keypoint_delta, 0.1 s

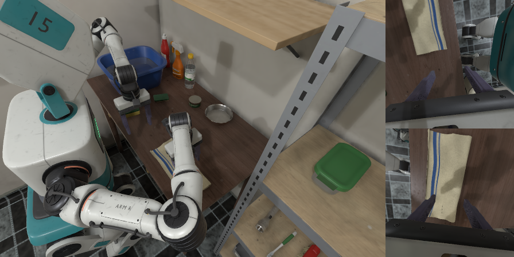R 11 697 456, 12 99 8, 81 -14 57, 84. L -205 651 611, 2 100 0, -81 2 -58, 88. Base. Camera 769, 3 73 68, 100 -5 0

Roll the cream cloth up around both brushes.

R504507514502501503502499503 L492496514495498498495501498 B500500500
